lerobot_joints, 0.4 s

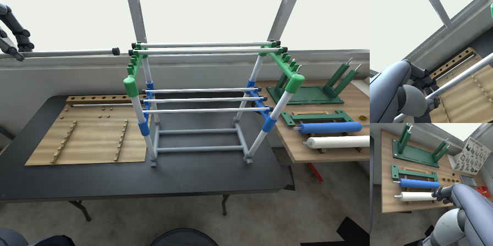R joints 97 97 -66 130 -103 95 -123, 381 -439 343, 0 0 -100, 88 -48 0, 96, tips 15 -12 123, 21 106 124, 4 106 125, -13 107 122, -28 104 102. L joints 113 79 -69 108 86 -101 34, 445 417 450, 0 0 -100, -99 -14 0, 6, tips 15 -37 124, 24 -58 125, 7 -58 125, -10 -43 56, -22 -42 51. Torso joints 642. Base. Head 6 49. Camera 128 8 610, 66 6 -75, 10 -100 0
{"right_j1.pos": 96.8, "right_j2.pos": 97.3, "right_j3.pos": -65.9, "right_j4.pos": 129.7, "right_j5.pos": -103.0, "right_j6.pos": 95.3, "right_j7.pos": -123.4, "right_grip.pos": 100, "right_thumb_x.pos": 14.9, "right_thumb_y.pos": -12.0, "right_thumb_z.pos": 123.1, "right_index_x.pos": 21.1, "right_index_y.pos": 105.6, "right_index_z.pos": 124.2, "right_middle_x.pos": 4.0, "right_middle_y.pos": 106.3, "right_middle_z.pos": 125.3, "right_ring_x.pos": -12.5, "right_ring_y.pos": 106.7, "right_ring_z.pos": 121.6, "right_little_x.pos": -28.1, "right_little_y.pos": 104.4, "right_little_z.pos": 102.2, "left_j1.pos": 113.4, "left_j2.pos": 78.9, "left_j3.pos": -68.8, "left_j4.pos": 107.7, "left_j5.pos": 85.7, "left_j6.pos": -100.6, "left_j7.pos": 33.9, "left_grip.pos": 7, "left_thumb_x.pos": 15.3, "left_thumb_y.pos": -36.7, "left_thumb_z.pos": 123.8, "left_index_x.pos": 23.8, "left_index_y.pos": -58.2, "left_index_z.pos": 124.8, "left_middle_x.pos": 6.6, "left_middle_y.pos": -58.1, "left_middle_z.pos": 125.2, "left_ring_x.pos": -10.3, "left_ring_y.pos": -42.8, "left_ring_z.pos": 55.7, "left_little_x.pos": -22.1, "left_little_y.pos": -41.7, "left_little_z.pos": 50.6, "t1.pos": 641.6, "forward.pos": 0.0, "left.pos": 0.0, "turn_left.pos": 0.0, "pan.pos": 5.6, "tilt.pos": 48.8}

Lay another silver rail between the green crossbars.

{"right_j1.pos": 96.8, "right_j2.pos": 97.3, "right_j3.pos": -65.9, "right_j4.pos": 129.6, "right_j5.pos": -103.0, "right_j6.pos": 95.3, "right_j7.pos": -123.5, "right_grip.pos": 100, "right_thumb_x.pos": 14.9, "right_thumb_y.pos": -12.0, "right_thumb_z.pos": 123.1, "right_index_x.pos": 21.1, "right_index_y.pos": 105.6, "right_index_z.pos": 124.3, "right_middle_x.pos": 3.9, "right_middle_y.pos": 106.3, "right_middle_z.pos": 125.3, "right_ring_x.pos": -12.6, "right_ring_y.pos": 106.7, "right_ring_z.pos": 121.6, "right_little_x.pos": -28.2, "right_little_y.pos": 104.3, "right_little_z.pos": 102.2, "left_j1.pos": 119.6, "left_j2.pos": 59.3, "left_j3.pos": -68.1, "left_j4.pos": 90.9, "left_j5.pos": 82.1, "left_j6.pos": -108.0, "left_j7.pos": 35.4, "left_grip.pos": 0, "left_thumb_x.pos": 17.1, "left_thumb_y.pos": -52.6, "left_thumb_z.pos": 117.7, "left_index_x.pos": 21.7, "left_index_y.pos": -50.8, "left_index_z.pos": 122.4, "left_middle_x.pos": 5.4, "left_middle_y.pos": -49.7, "left_middle_z.pos": 121.6, "left_ring_x.pos": -10.6, "left_ring_y.pos": -42.2, "left_ring_z.pos": 56.3, "left_little_x.pos": -21.7, "left_little_y.pos": -41.7, "left_little_z.pos": 50.5, "t1.pos": 641.6, "forward.pos": 0.0, "left.pos": 0.0, "turn_left.pos": 0.0, "pan.pos": 5.7, "tilt.pos": 48.7}
